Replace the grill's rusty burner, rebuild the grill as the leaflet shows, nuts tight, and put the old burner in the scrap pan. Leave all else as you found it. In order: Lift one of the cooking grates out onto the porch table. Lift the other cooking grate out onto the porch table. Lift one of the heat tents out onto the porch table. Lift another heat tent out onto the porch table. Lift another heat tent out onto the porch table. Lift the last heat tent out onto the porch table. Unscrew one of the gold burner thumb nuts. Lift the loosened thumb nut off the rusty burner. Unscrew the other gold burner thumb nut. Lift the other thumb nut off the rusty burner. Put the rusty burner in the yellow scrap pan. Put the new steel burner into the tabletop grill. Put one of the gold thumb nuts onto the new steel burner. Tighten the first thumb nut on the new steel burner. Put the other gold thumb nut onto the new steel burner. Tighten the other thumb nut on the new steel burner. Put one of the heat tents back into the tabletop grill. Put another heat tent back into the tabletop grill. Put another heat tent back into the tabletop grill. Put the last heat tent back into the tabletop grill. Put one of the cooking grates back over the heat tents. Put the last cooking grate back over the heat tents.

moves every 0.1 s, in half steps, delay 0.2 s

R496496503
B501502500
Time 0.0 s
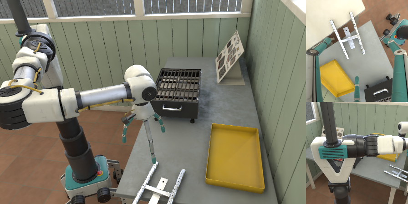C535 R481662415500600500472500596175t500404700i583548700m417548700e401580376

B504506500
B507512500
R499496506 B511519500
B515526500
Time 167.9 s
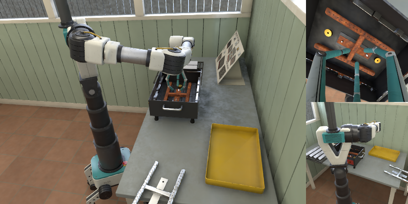C535 R523691563500600500479500402050t500469699i527516700m473515700e511604476

hold
hold
R498500500
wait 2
R496522501
R496542501
R496562501
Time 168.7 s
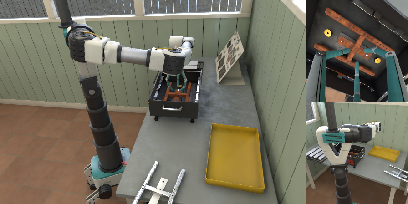C535 R523692563500600500479500402050t500469699i527516700m473515700e511605476

R498564502
R498556502
R496544503
hold
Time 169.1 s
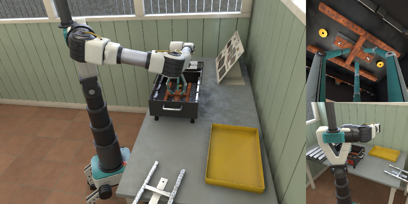C535 R523701562500600500479500402050t500469699i527516700m473515700e510608476

R498514500
R498504500
Rt500502500i498498500m503498499
Rt500508500i493496500m508495499
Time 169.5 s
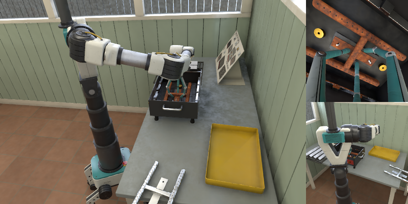C535 R523705563500600500479500402050t500469699i527516700m473515700e509611477

Rt500512500i490494500m511494500
Rt500512500i489494500m510495500
Rt500501500i494497500m505498500
Rt500510496i487493495m513493495
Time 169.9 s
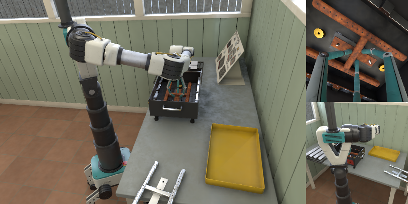C535 R523705563500600500479500402031t500477700i519511700m481510700e509611477

Rt500521492i474485488m524486489
R496500501500502500500t500530488i464480482m531481484
Rt500531488i480482489m522481488
Rt500523492i495486496m509485494
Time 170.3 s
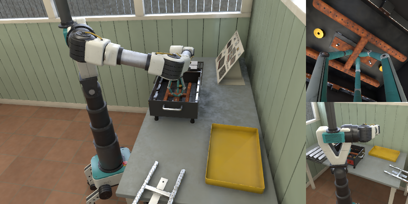C535 R523705563500600500479500402014t500479699i505508695m495508696e509611477

Rt500522492i494484495m509483493
Rt500527490i490482493m513481491
R498496500t500529489i490481493m512481491
Rt500529489i491481493m511480491
Rt500526490i492481493
hold
Rt500527490i493481494m510480492
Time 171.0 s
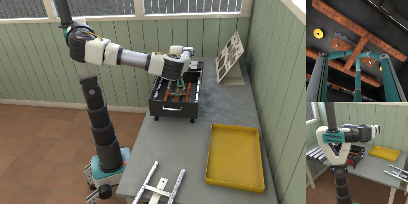C535 R523705562500600500478500402013t500478698i505507695m495507695e509612477

hold
R498494502i495481494m508479492
hold
Ri496480495m507479493
hold
Ri498480495m506479493
hold
Rt500529489i499480495m505479493
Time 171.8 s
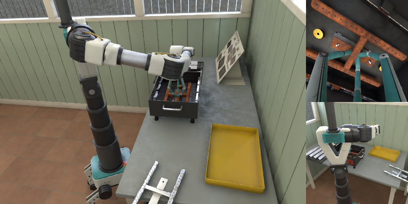C535 R523705562500600500478500402013t500477698i506506696m495506695e509611477

R498488502
R498472500
R498452502t500531489i498480495m506478493
R498434500t500533488i496479494m507477492
R496410501i497479494e508454490
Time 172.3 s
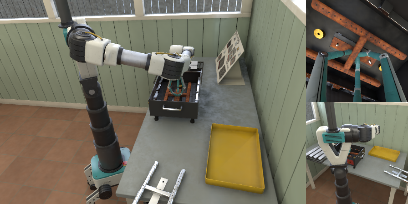C535 R523704563500600500478500402013t500476698i506505696m495505695e510611477

R496384501e510442490
R496368501t500533487e512430490
R498368500e510434486
R505382485
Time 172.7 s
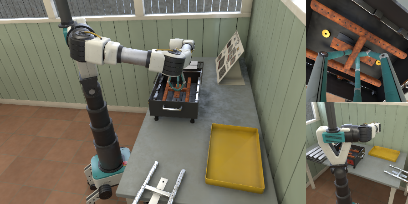C535 R523693563500600500478500402013t500476698i507505696m496505695e511605476

R517404460
R535430425
R551454387
R567472362
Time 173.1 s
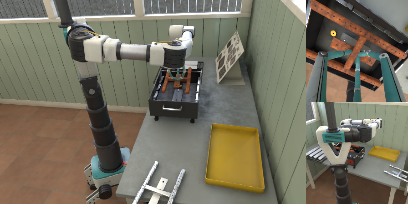C535 R524674561500600500478500402013t500476698i507505696m496505695e512595473

R572484347500502500500
R575492340
R575494338
R577496338498502500500
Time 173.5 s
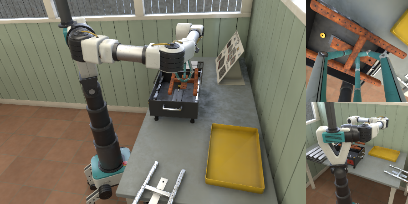C535 R532669545500600500478500402013t500476698i507505696m496505695e508592456

R577494338
R577494338498504498500
R577494338
R577494338e456490435
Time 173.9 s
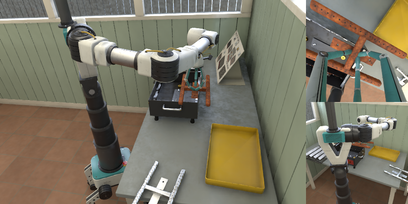C535 R544669520500600500477500403013t500476698i507505696m496505695e501592440

R577496338500502500500e465490449
R577494340500502500500t500534487i497480495m505477493
R577494340
R577494338500502498500
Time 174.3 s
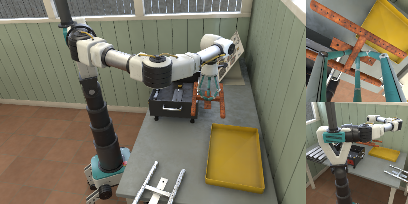C535 R558669492500600500476500403013t500476698i507505696m496505695e495591429

R575496338500504498500
R570510345
R563534361
R549570390
